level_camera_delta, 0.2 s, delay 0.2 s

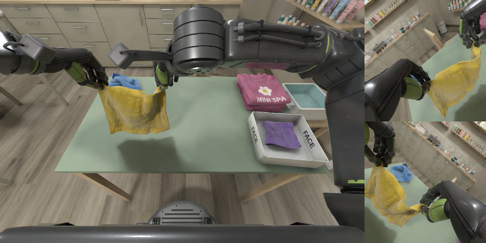R -57 250 323, -17 97 17, -31 -21 93, 2, tips 14 42 122, 22 58 125, 5 59 126, -12 52 122, -27 54 110. L -230 245 319, 15 98 16, -22 19 -96, 0, tips 17 -44 122, 22 -60 126, 4 -57 125, -12 -53 122, -28 -55 109. Base. Head 0 52. Camera 522, 0 79 62, 100 0 0

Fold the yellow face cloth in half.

R564494499501505500498t503515494i499487495m500494498r500500500l500500500 L557495501502500499500t500487494i498513495m500505498r500500500l500500500
